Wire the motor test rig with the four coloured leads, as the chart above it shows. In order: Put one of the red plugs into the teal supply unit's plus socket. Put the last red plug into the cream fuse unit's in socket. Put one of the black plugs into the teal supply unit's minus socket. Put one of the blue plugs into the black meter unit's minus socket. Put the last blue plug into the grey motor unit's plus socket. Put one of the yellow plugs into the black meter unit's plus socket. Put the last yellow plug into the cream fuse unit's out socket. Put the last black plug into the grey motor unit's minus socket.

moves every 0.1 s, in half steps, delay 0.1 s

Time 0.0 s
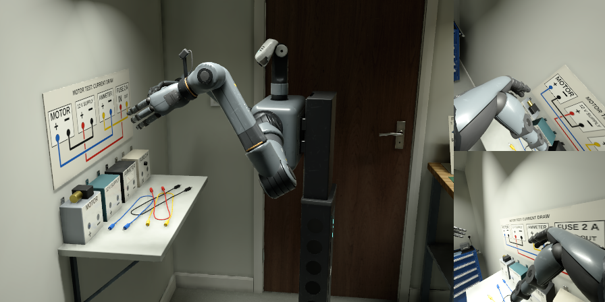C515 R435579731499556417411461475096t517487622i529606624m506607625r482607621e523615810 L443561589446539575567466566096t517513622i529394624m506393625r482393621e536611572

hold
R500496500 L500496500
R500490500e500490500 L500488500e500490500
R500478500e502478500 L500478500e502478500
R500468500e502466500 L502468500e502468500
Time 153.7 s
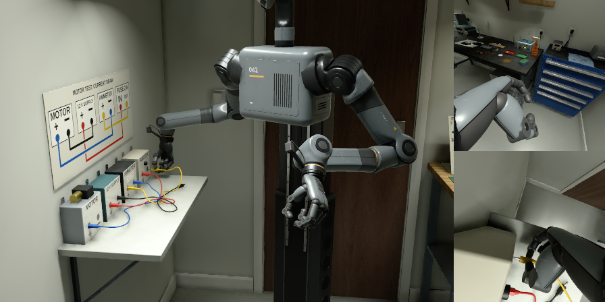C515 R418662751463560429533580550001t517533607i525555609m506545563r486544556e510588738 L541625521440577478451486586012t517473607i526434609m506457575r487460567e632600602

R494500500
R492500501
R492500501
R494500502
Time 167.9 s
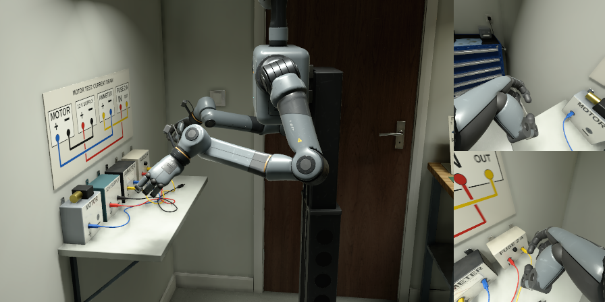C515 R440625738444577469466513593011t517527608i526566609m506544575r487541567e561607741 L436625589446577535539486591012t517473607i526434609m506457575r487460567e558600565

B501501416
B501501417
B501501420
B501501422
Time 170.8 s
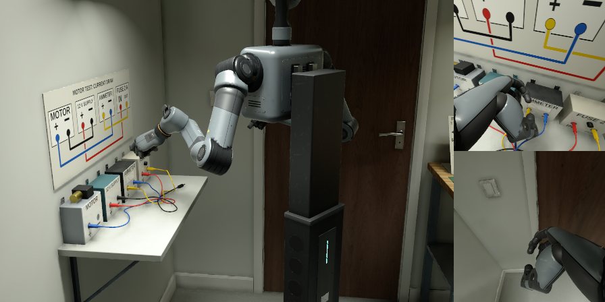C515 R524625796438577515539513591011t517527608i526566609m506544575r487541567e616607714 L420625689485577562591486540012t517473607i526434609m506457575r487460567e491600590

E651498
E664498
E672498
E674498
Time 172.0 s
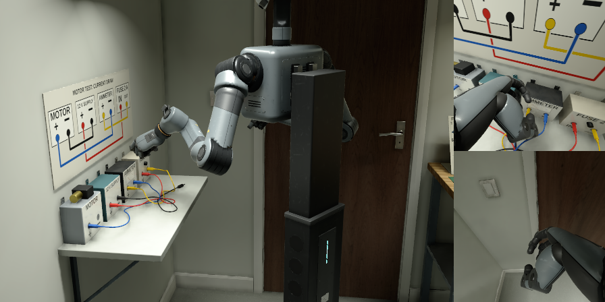C515 R524625796438577515539513591011t517527608i526566609m506544575r487541567e616607714 L420625689485577562591486540012t517473607i526434609m506457575r487460567e491600590

hold
hold
hold
hold
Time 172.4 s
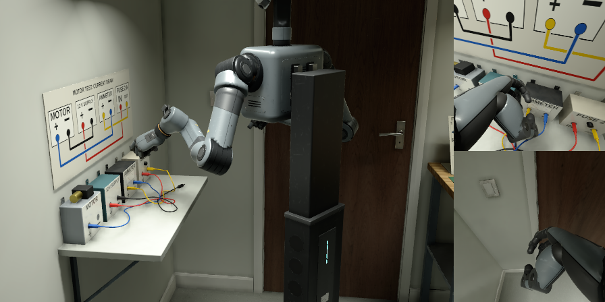C515 R524625796438577515539513591011t517527608i526566609m506544575r487541567e616607714 L420625689485577562591486540012t517473607i526434609m506457575r487460567e491600590

hold
L509512509498506500500
L518526520494514501500
L527536532490522503500
L537544541488526503500
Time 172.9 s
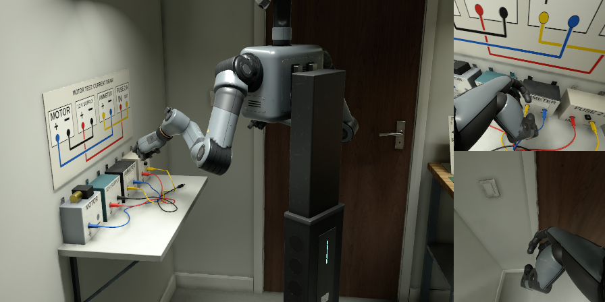C515 R524625796438577515539513591011t517527608i526566609m506544575r487541567e616607714 L422629692488578561593488534012t517473607i526434609m506457575r487460567e490600591

L540546544486530501500e477500508
L542544544486530501500e473498510
L542544546486530503500e473500516
L542542546488532503500
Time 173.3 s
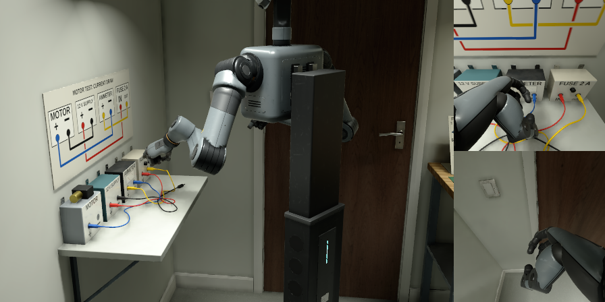C515 R524625796438577515539513591011t517527608i526566609m506544575r487541567e616607714 L432638701499584554599492514012t517473607i526434609m506457575r487460567e486600593

L542544546486532501500
L542544546486530501500
L542548546488530503500
L542556546488530503500
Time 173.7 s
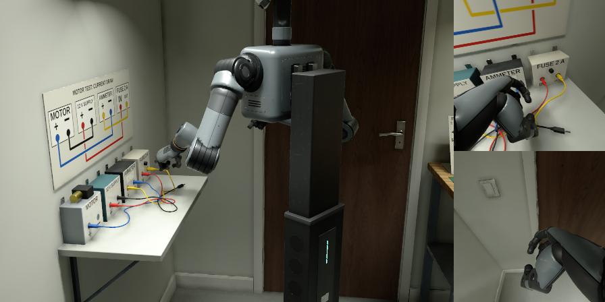C515 R524625796438577515539513591011t517527608i526566609m506544575r487541567e616607714 L441648711509589544599494491012t517473607i526434609m506457575r487460567e481601598

L535560537488526501500e481510532
L526558528492518501500e486508527
L517550517496512500500
L509538511498506500500
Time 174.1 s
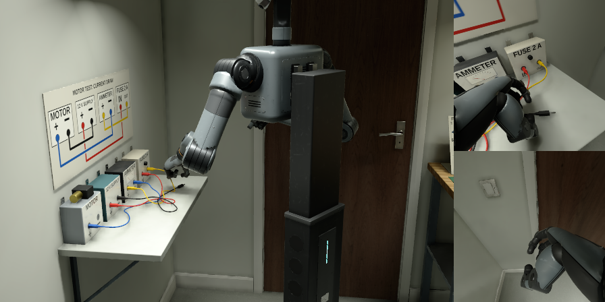C515 R524625796438577515539513591011t517527608i526566609m506544575r487541567e616607714 L448661718515592535597494475012t517473607i526434609m506457575r487460567e478604605

L506520505
hold
hold
hold
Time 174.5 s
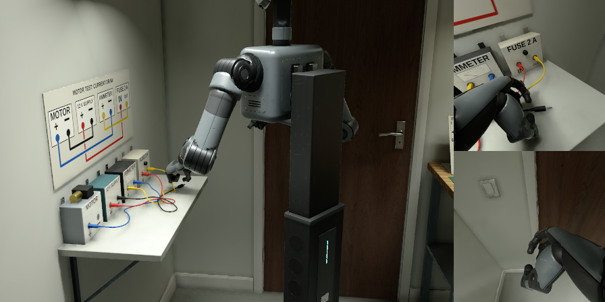C515 R525625796438577515539513591011t517527608i526566609m506544575r487541567e616607714 L450665719515593534596494473012t517473607i526434609m506457575r487460567e478605607

hold
L497512510500504500500
L494526520500506500500
L494536524500506500500
L496540518
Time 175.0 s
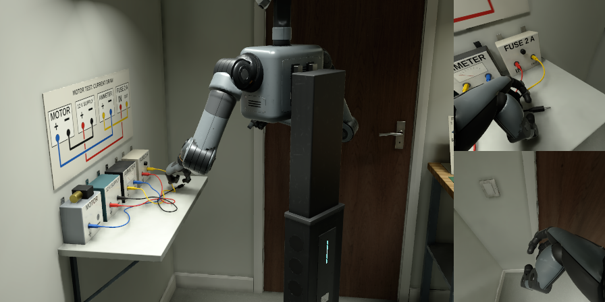C515 R525625796438577515539513591011t517527608i526566609m506544575r487541567e616607714 L449667720516593534596494471012t517473607i526434609m506457575r487460567e478605609

L499534510500502500500
L500524504
L500512500
hold
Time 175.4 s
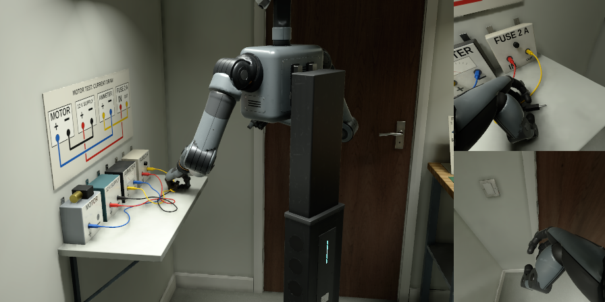C515 R524625796438577515539513591011t517527608i526566609m506544575r487541567e616607714 L448674723517593534595494469011t517473607i526434609m506457575r487460567e478607613

Lt500500501
L500504498
Lt500498501i500503500
Lt500496501i500505500
Li500505500
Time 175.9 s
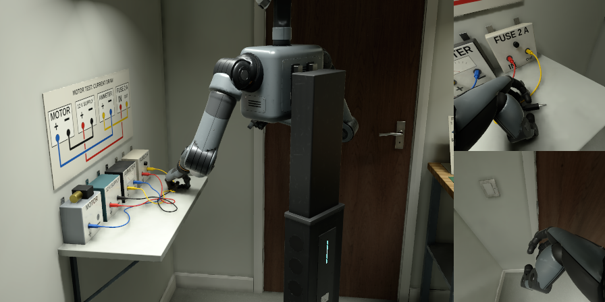C515 R525625796438577515539513591011t517527608i526566609m506544575r487541567e616607714 L448674723517593534595494469010t518472607i526435609m506457575r487460567e478607613

Lt499497500i499505499
Lt499498500i499506500
Lt499498500
Lt499498500i499505500
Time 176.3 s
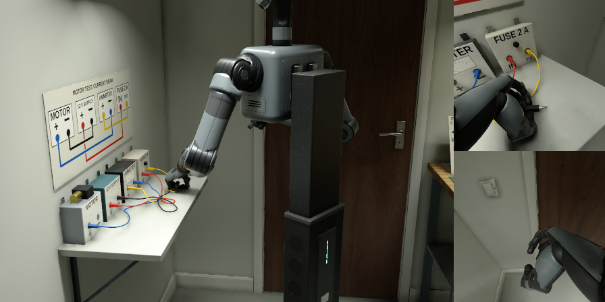C515 R525625796437577515539513591011t517527608i526566609m506544575r487541567e616607714 L449674723517593534595494469003t518469607i525441609m506457575r487460567e478607613

Lt500502500i500502499
Lt500495498i499507496m500500498r500500499
Lt501489496i499512493m500500497r500500497
Lt502485494i499515491
L500496498t501488495i499511493m500500497r500500497
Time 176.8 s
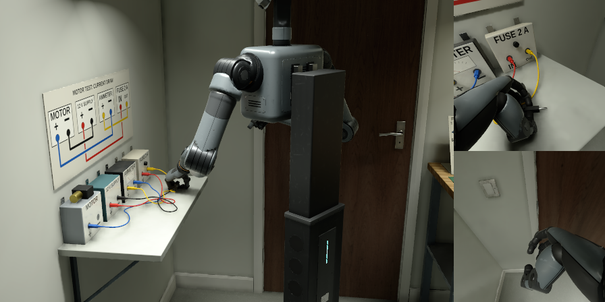C515 R525625796438577515539513591011t517527608i526566609m506544575r487541567e616607714 L448675723517593534595494469001t517468607i525445609m506456573r487460566e478607613

L500488498t501491497i499509496m500500497r500500497
L500478498t502492497i499508496m500500497r500500497
L500470500m500500497r500500497e487492493
L500468500t502492497i499507496m500500497r500500497
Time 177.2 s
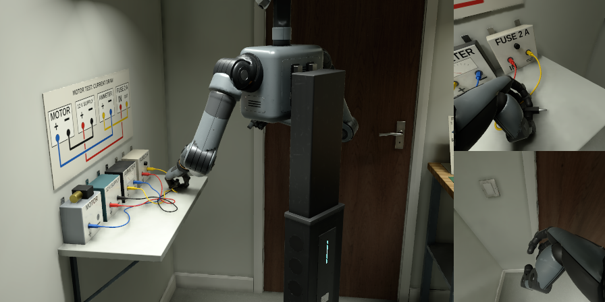C515 R524625796438577515539513591011t517527608i526566609m506544575r487541567e616607714 L448672723517593534595494469000t516468607i525446609m506456570r487460562e478607612

L500468500m500500497
L500480498m500500497r500499498
L500492500m500500497r500499498
hold
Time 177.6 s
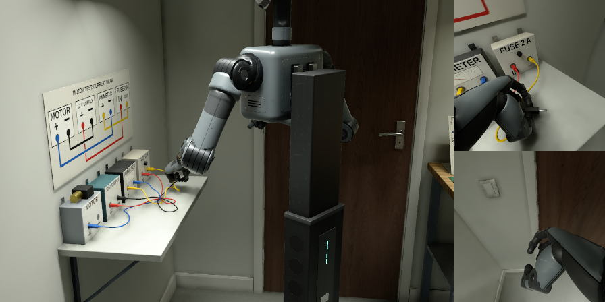C515 R524625796438577515539513591011t517527608i526566609m506544575r487541567e616607714 L448666723517593534595494469000t516468607i525446609m506456566r487460559e476605611

hold
L497494488500492498500i499508496m500499499r500499499
L492486473502482496500
L490478459503474494500
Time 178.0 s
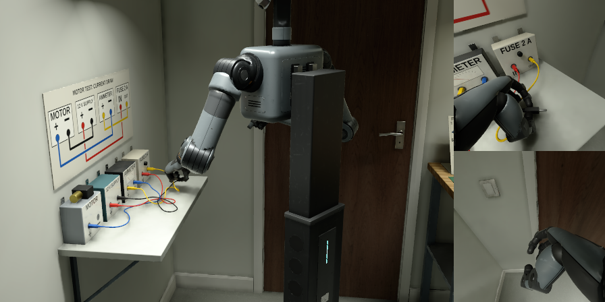C515 R524625796438577515539513591011t517527608i526566609m506544575r487541567e616607714 L448666722516593534596493471000t516468608i525446609m506456564r487459557e477605610

L488474451503468492500
L486472449503464490500t503491496i500509495r500499500e527498470
L484474448503464490500t503489496i499510494e525496472
L485476446503466492500t503488495i499511493
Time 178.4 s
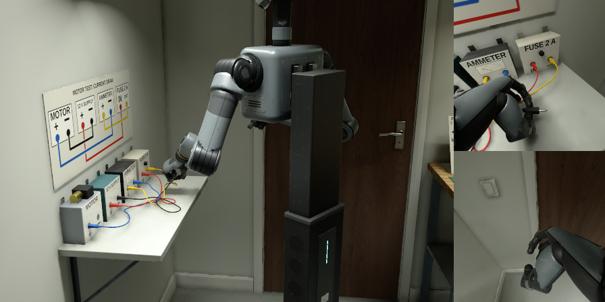C515 R525625796437577515539513591011t517527608i526566609m506544575r487541567e616607714 L446660713513591540599488494001t516468608i525446609m506455563r486458557e482605604

L485478446503464492500
L485482444503464492500t503490496i499509495
L485486440503464492500t503489495i499510494
L485492437503464492500t503492496i499508495e530494477
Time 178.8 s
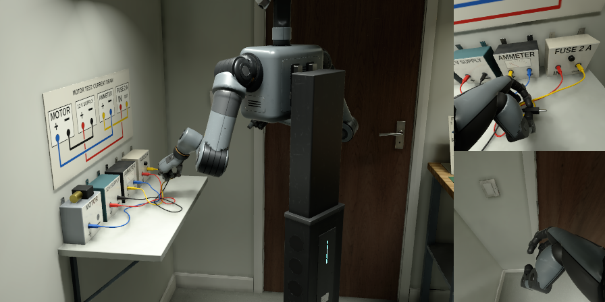C515 R524625796438577515539513591011t517527608i526566609m506544575r487541567e616607714 L442655702508589545596482519000t515467608i525446610m506455563r486457557e489605599

L484496434501464492500t503492497
L484498432501466490500
L486500435503466490500
L486502433503464492500
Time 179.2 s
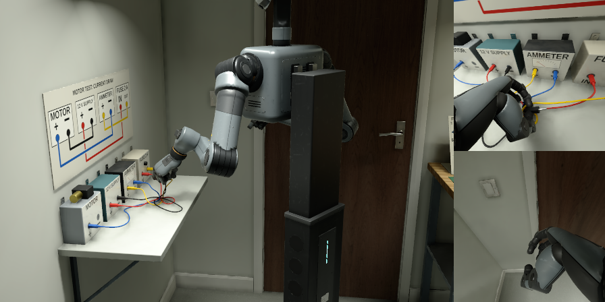C515 R524625796438577515539513591011t517527608i526566609m506544575r487541567e616607714 L438654688502588547587475543000t516467608i525446610m506455563r486457557e496603594

L484500432503464492500e531492485
L484500432503464492500e527492486
L484500434503464492500e529496490
L486500433501464492500t502491496i499510494e529498494
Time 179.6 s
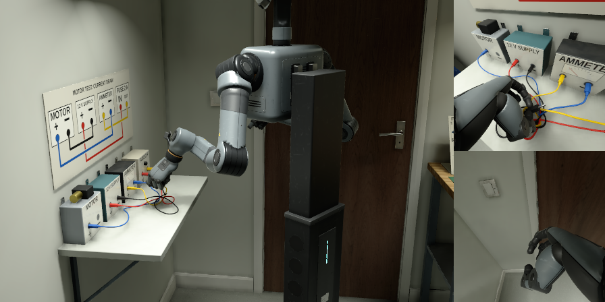C515 R525625796437577515539513591011t517527608i526566609m506544575r487541567e616607714 L434654674494587549570469564000t516467608i525446610m506455563r486457557e503602591

L486500433501464492500t502489495i499511493e526496496
L486500431503464492500t502490496i499510494e526496498
L484500430503464492500t502489495i499511492e524498500
L484498430503464492500t503487494i499513491e520502502
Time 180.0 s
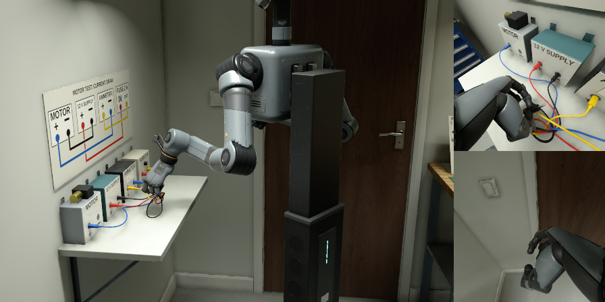C515 R524625796438577515539513591011t517527608i526566609m506544575r487541567e616607714 L431654660486587548549464579000t516467608i525446611m506455563r486457557e509601590

L484500432503464490500t503489495i499511492e518502504
L486500435503466490500t503487494i499513491
L483500436503466492500t503486494i499514490
L480502434501464492500t502490496i499511493r500500499
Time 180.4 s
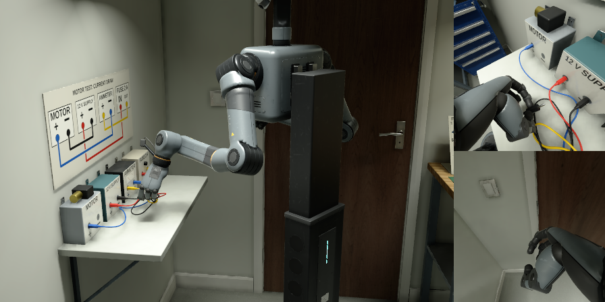C515 R524625796438577515539513591011t517527608i526566609m506544575r487541567e616607714 L427654645480587546524459588000t516467608i525446611m506455563r486457557e514601590

L476508434501464492500i499510493e495508510
L468516433503464490500t503489495i499512492e485510511
L458522432503466490500t503487495i499513491e475512514
L453528436503468492500t503486494i499514490r500500501e467512515
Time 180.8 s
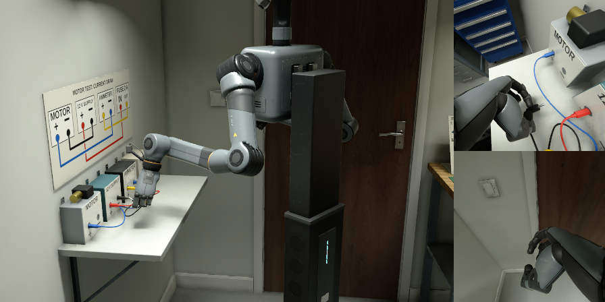C515 R525625796437577515539513591011t517527608i526566609m506544575r487541567e616607714 L422656631473587541497457590000t516467608i525446611m506455563r486457556e513603593

L453530442501472494500t504484493i499516489
L462526453500478496500t504483491i499517487
L471520465500484496500t504483492
L486510481
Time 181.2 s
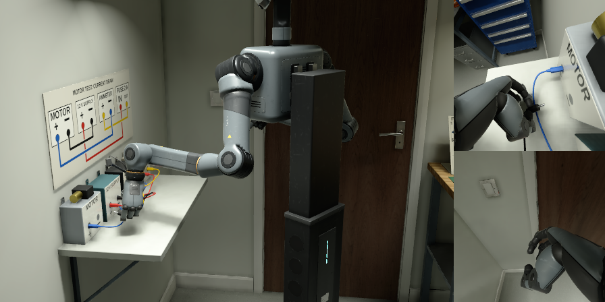C515 R524625796438577515539513591011t517527608i526566609m506544575r487541567e616607714 L412662619470588537476456586000t516467608i524446611m506455563r486457557e506606597

hold
L500500498
hold
hold
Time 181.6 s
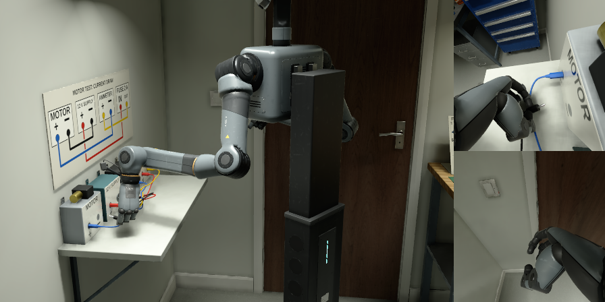C515 R525625796438577515539513591011t517527608i526566609m506544575r487541567e616607714 L410663617470588535472456585000t516467608i524446611m506455563r486457557e504606597

L500500500500500500500
hold
hold
hold
L502500498492500501500
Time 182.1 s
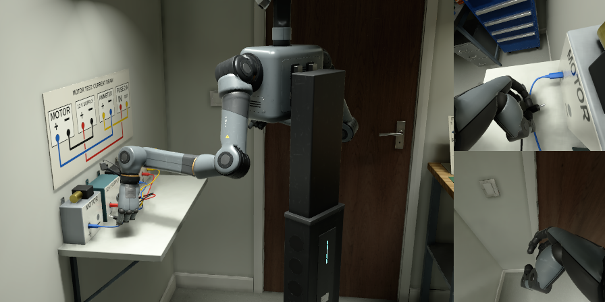C515 R524625796438577515539513591011t517527608i526566609m506544575r487541567e616607714 L410663617469588535472456585000t515467608i524446611m506455563r486457557e504606597

L502498496484500503500
L500498496476500504500
L501500494469500505500
L501500494465500505500
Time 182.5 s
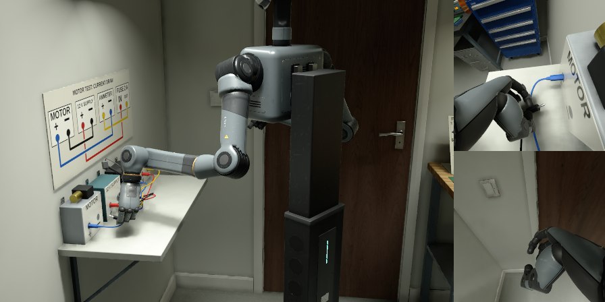C515 R524625796438577515539513591011t517527608i526566609m506544575r487541567e616607714 L410663616468591526472465589000t515467608i524446611m506455563r486457557e503606598

L501498494463500505500
L501500492463500505500t504485493i499515488
L501502492463500505500t504484492i499516487e492510521
L501500492465500505500t504483492i499517487e499514534
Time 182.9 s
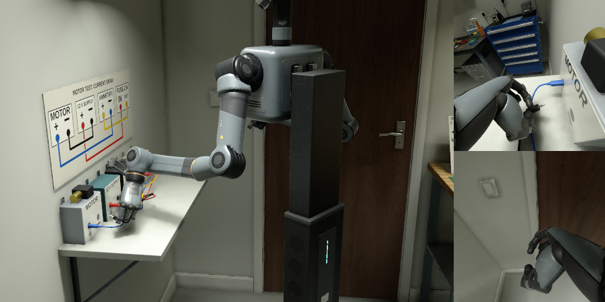C515 R525625796438577515539513591011t517527608i526566609m506544575r487541567e616607714 L410663614465593501473489596000t516467608i524446611m506455563r486457557e500607599

L503500494465500505500t504485493i499515488e501516536
L501502494467500505500t504484492i499516487e499514532
L501502494471500506500t504483492i499517487e501512530
L500502496480500504500
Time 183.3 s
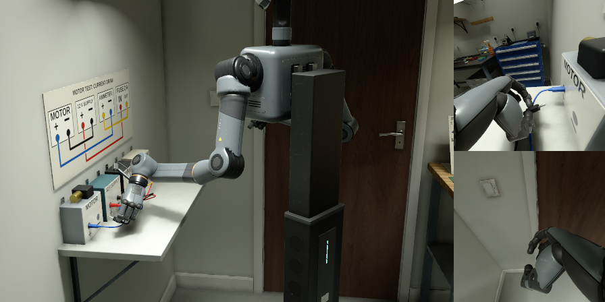C515 R525625796438577515539513591011t517527608i526566609m506544575r487541567e616607714 L410663612461589478474512596000t516467608i524446611m506455563r486457557e499610606

L502502496486500503500e501506516
L500502496492500501500
hold
hold
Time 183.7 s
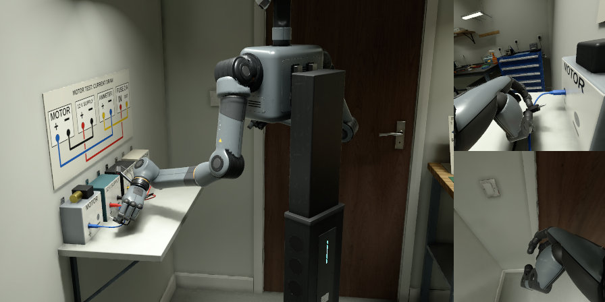C515 R524625796438577515539513591011t517527608i526566609m506544575r487541567e616607714 L410663611459585467473523594000t516467608i524446611m506455563r486457557e499611610

hold
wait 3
L504500500505502492500e508500503
L508500501509504487500
L510498501516506481500e519504512
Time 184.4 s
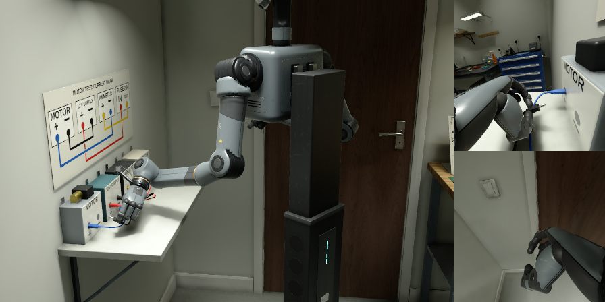C515 R524625796438577515539513591011t517527608i526566609m506544575r487541567e616607714 L411663611462587469475522594000t516467608i524446611m506455563r486457557e500611610

L514498503520508476500
L515498507521508472500t504485493i499515488
L515498507521508472500t503490496i499511492r500500499
L513500507518508473500t503492497i499510493
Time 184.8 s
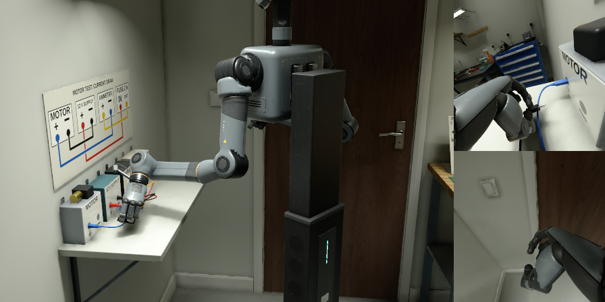C515 R525625796438577515539513591011t517527608i526566609m506544575r487541567e616607714 L414663613477596484483513598000t515467608i524446611m506455563r486457557e503612612

L512500505516506477500
L508500503514504483500
L506500503509504487500
hold
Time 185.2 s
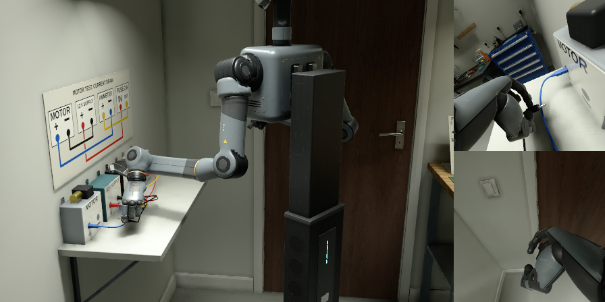C515 R524625796438577515539513591011t517527608i526566609m506544575r487541567e616607714 L417663614492600495488504599000t516467608i524446611m506455563r486457556e502612612

L500498500502500498500
hold
L500500500
hold
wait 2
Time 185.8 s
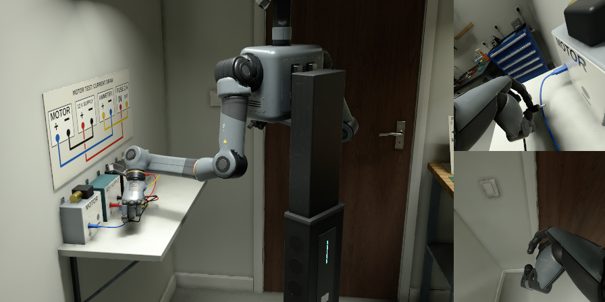C515 R524625796438577515539513591011t517527608i526566609m506544575r487541567e616607714 L417663615494600497489502599000t516467608i524446611m506455563r486457556e502612612

L482500504
L461500509
L445498511
L439500511500500498500
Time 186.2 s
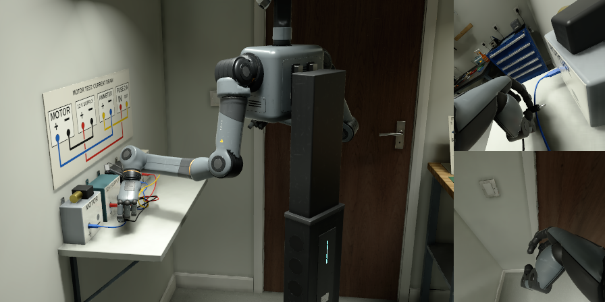C515 R525625796437577515539513591011t517527608i526566609m506544575r487541567e616607714 L412663616494600497489502599000t516467608i524446611m506455563r486457556e498612614

L447500509e447494511
L461498507t503491496r500500501
L478498504t503489496i499512492
L486498503t503492497i499510493
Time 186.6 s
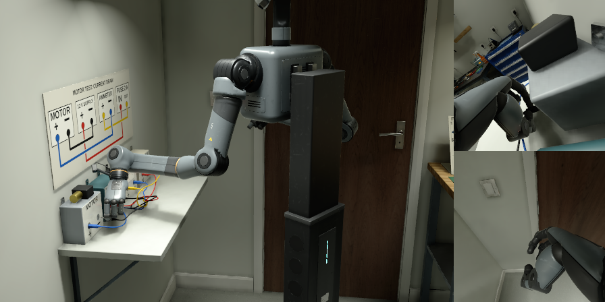C515 R524625796438577515539513591011t517527608i526566609m506544575r487541567e616607714 L402663618495600497489503599000t516467608i524446611m506455563r486457556e487611617

L490500501
L492500501
L492500501
L492500501
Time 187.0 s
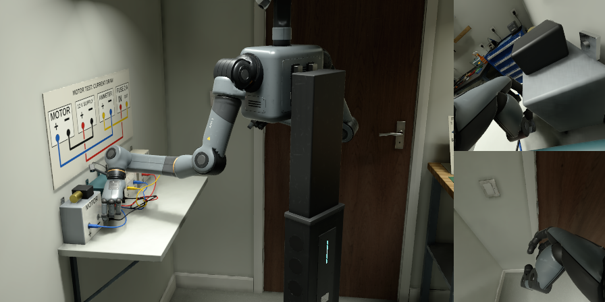C515 R525625796438577515539513591011t517527608i526566609m506544575r487541567e616607714 L400663618495600497488503599000t516467608i524446611m506455563r486457557e485610618

L494500501t503490496i499511492
Lt503488495i499512491
Lt503487494i499514489
Lt504485493i499515488
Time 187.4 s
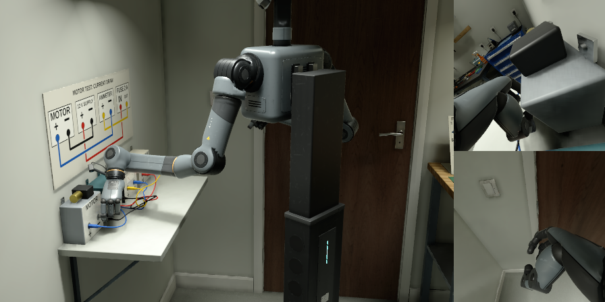C515 R525625796437577515539513591011t517527608i526566609m506544575r487541567e616607714 L399663618495600497488503599000t516467608i525446611m506455563r486457557e484610618

Lt504484492i499517487
L496498502500500504500
L496496502501500508500
L496496504503502514500
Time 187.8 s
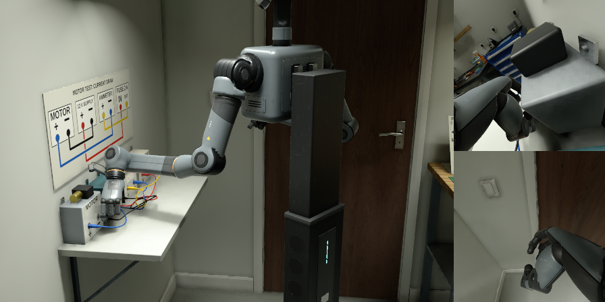C515 R525625796437577515539513591011t517527608i526566609m506544575r487541567e616607714 L399663618493600497488502599000t516466608i524446611m506455563r486457557e484610618

L496498502503502516500
L498498502502500518500
L496498502502500518500
L496498502502500518500
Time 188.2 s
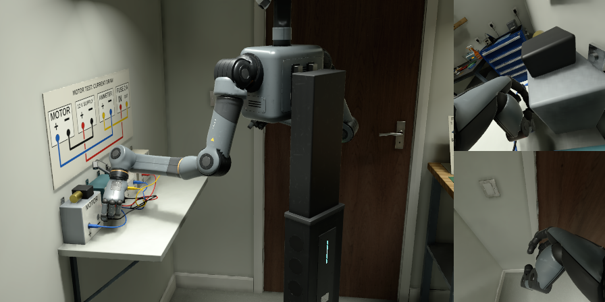C515 R525625796437577515539513591011t517527608i526566609m506544575r487541567e616607714 L398663618481598499488499599000t515466608i524446611m506455563r486457557e489611616

L496498502503500516500
hold
hold
hold
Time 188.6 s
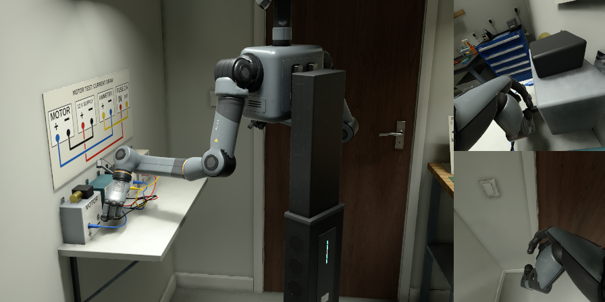C515 R525625796437577515539513591011t517527608i526566609m506544575r487541567e616607714 L398663618474596500488497599000t515466608i524446611m506455563r486457557e492612615

L494500501500500502500
L494502501
L492502501
hold
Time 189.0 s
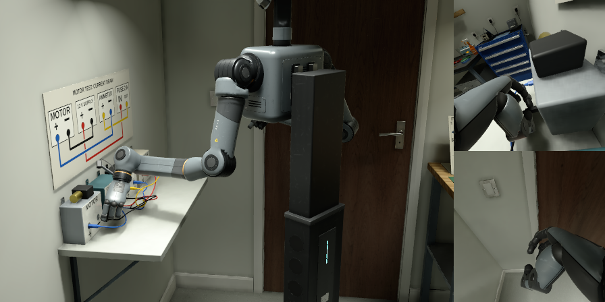C515 R525625796437576515539513591011t517527608i526566609m506544575r487541567e616607714 L398663618473596500488497599000t515466608i524446611m506455563r486457557e492612615

L488500503
L486500503
L486498503
hold
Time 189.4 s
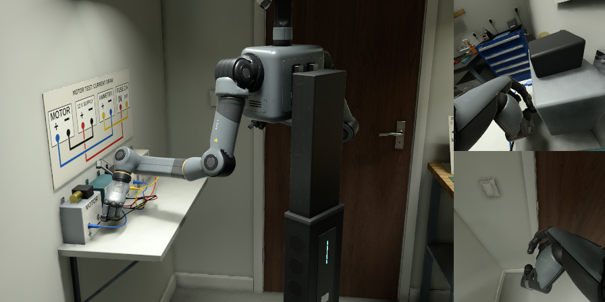C515 R525625796437576515539513591011t517527608i526566609m506544575r487541567e616607714 L398664618473596500488497599000t514466607i524446611m506455563r486457557e492612616

hold
hold
L490502501
hold
L488500501
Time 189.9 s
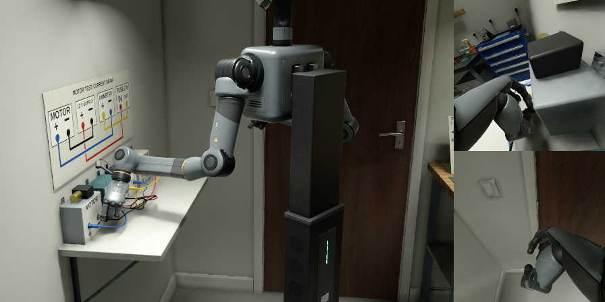C515 R525625796437576515539513591011t517527608i526566609m506544575r487541567e616607714 L397663618473596500488497599000t514466607i524446611m506455563r486457557e492612616

L486500501t508484493i499517487
hold
L486500503
hold
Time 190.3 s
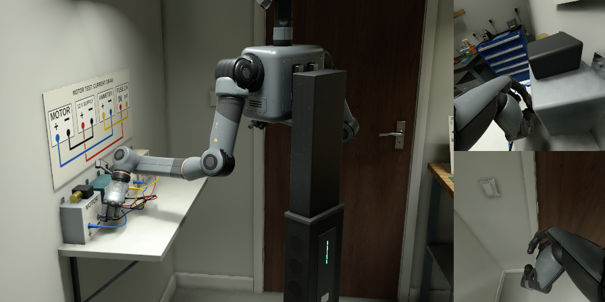C515 R525625796437576515539513591011t517527608i526566609m506544575r487541567e616607714 L397663618473596500488497599000t514466607i524446611m506455563r486457557e491612616

hold
L488502503t504492497i499509494
L492502501t500500499i500501500
L496502502t500501500i500499500
L500504500t500502500i500498500
L510506501500494500500t500503501i500497500
L520506502500488500500t500503500i500497500
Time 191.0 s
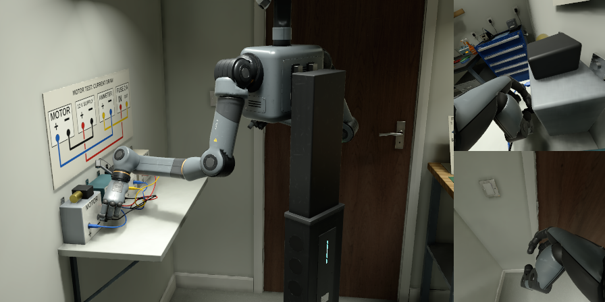C515 R525625796438577515539513591011t517527608i526566609m506544575r487541567e616607714 L397663618473596500488496599001t513467607i525445611m506455563r486457557e492612616

L526506502500486500500t502509501i501489499m500501504r500501504
L524504502500486500500t503508501i501489498m500501507r500501505e510502505
L514502501t503503500i501493498m500501509r500501505
L504500500500496500500t502498499i500499499m500500506r500501505
